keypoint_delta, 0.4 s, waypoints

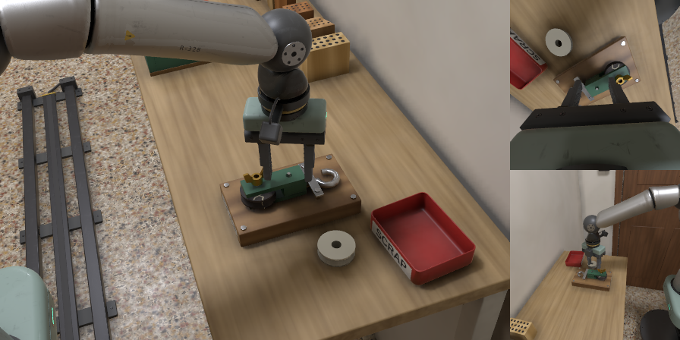R 0 615 658, 0 100 0, -99 0 14, 50. Camera 1552, -5 68 73, 100 8 0

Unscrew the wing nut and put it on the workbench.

R474500520503499486500500512
